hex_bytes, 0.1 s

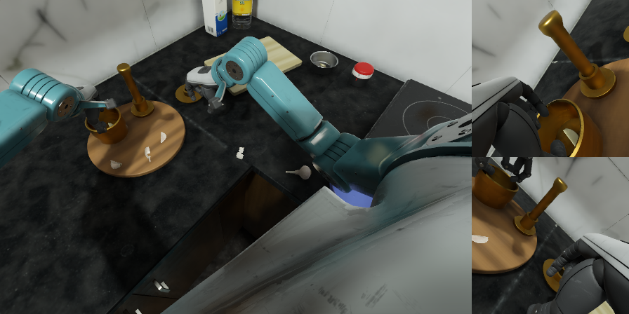R -94 452 467, -11 99 9, -77 -14 63, 30, tips 15 16 125, 15 78 126, 6 44 74. L -349 459 412, -3 100 7, 36 7 -93, 24, tips 16 -19 107, 17 -74 108, 6 -44 71. Base. Head -37 57. Camera 530, 0 84 54, 100 0 0

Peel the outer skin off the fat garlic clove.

800800800800800800AFA8008008008008008008008008007F08017A5800800800BE8800800800800800800800800800800800800800800
